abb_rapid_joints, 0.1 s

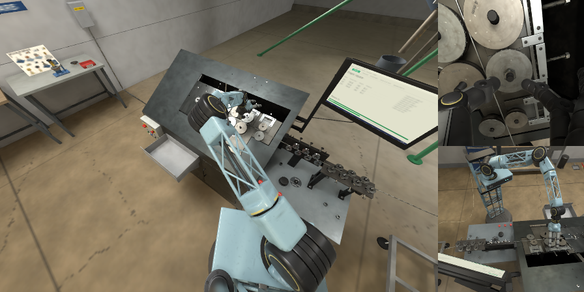R joints -47 70 -56 79 49 31 34, 954 147 1164, 47 -27 -84, 57 -64 52, 35, tips 0 -30 175, 30 112 167, 0 28 178, -30 116 164. Torso joints 796. Base. Camera 13 216 1940, 60 10 -80, 16 -99 0
MoveAbsJ [-46.7,69.8,-55.8,79.2,49.4,31.0,34.4], vmax, fine, tool0;
g_MoveTo 35.3;
Set_thumb [0.0,-30.4,175.3];
Set_index [30.3,112.1,166.8];
Set_middle [0.0,28.2,177.8];
Set_ring [-30.3,115.7,164.3];
Set_torso [796.5];
Set_base [0.0,0.0,0.0];

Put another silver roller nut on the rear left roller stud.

MoveAbsJ [-47.3,69.2,-56.2,79.7,49.0,31.4,34.6], vmax, fine, tool0;
g_MoveTo 35.7;
Set_thumb [0.0,-30.4,175.2];
Set_index [30.3,123.7,157.7];
Set_middle [0.0,29.1,178.0];
Set_ring [-30.3,123.4,157.9];
